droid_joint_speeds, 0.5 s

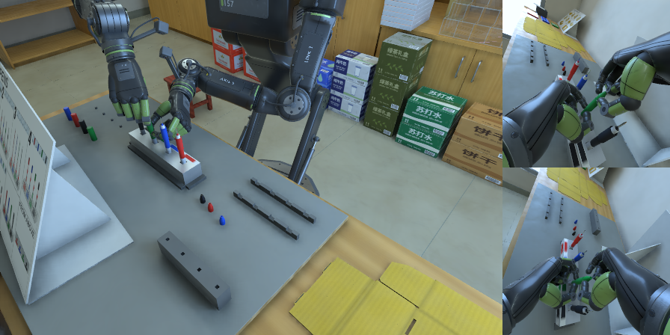R joints 82 28 -84 95 75 -58 17, 507 -4 940, -5 -1 -100, 62 79 -4, 7, tips 17 31 107, 18 63 108, 7 44 73, -10 41 65, -21 40 58. L joints 28 3 -65 99 -46 -97 150, 510 -4 897, 88 -27 -39, -30 -96 0, 1, tips 18 -35 106, 19 -56 108, 6 -46 62, -10 -43 56, -22 -42 50. Torso joints 411. Base. Camera 917 565 1361, -62 -42 -66, -54 84 -3

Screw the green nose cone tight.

[-0.11, -0.36, 0.29, -0.90, 1.04, -0.66, -2.40, 0.94, 0.000, 0.004, -0.001, -0.001, -0.005, 0.000, 0.000, 0.000, 0.000, 0.000, 0.000, 0.000, 0.000, -0.002, 0.002, 0.00, 0.00, 0.00, 0.00, 0.00, 0.00, 0.00, 1.00, 0.000, 0.000, 0.000, 0.000, 0.000, 0.000, 0.000, 0.000, 0.000, 0.000, 0.000, 0.000, 0.000, 0.000, 0.000, 0.000, 0.000, 0.000, 0.000]
